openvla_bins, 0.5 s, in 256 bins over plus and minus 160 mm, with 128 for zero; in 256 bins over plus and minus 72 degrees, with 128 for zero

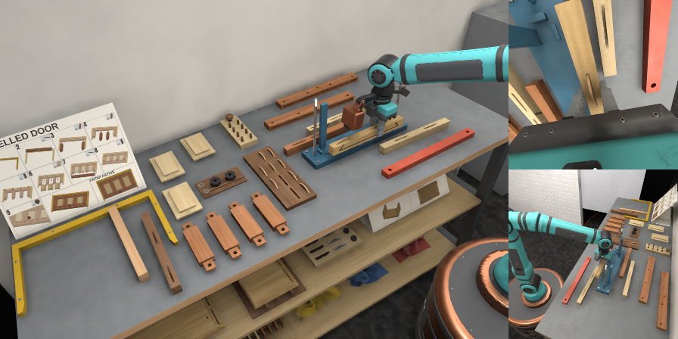R 419 -134 1371, 8 75 66, 47 55 -69, 26. Base. Camera 915, -8 -75 -66

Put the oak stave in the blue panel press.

120 122 146 128 128 128 0 128 128 128
